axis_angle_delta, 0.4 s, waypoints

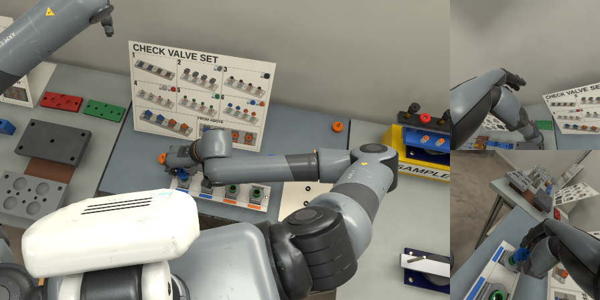R 413 -27 78, 0 0 -100, 42 91 0, 26, tips 16 25 123, 25 67 124, 6 67 124, -14 42 57. L 624 47 507, 0 0 -100, -100 0 0, 96, tips 17 13 122, 29 -106 123, 6 -107 125, -18 -107 121. Camera 24 -73 1032, 41 -9 -91, -21 -98 0

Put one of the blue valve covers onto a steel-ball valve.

right position: -0.5 -0.3 -0.2; rotation: -0.54 0.80 0.27 0.4; gripper: 1.1; thumb: 0.6 3.6 -1.5; index: -0.1 -1.8 -0.6; middle: 0.0 -1.8 -0.7; ring: 0.0 0.0 0.0
left position: 0.1 0.1 0.0
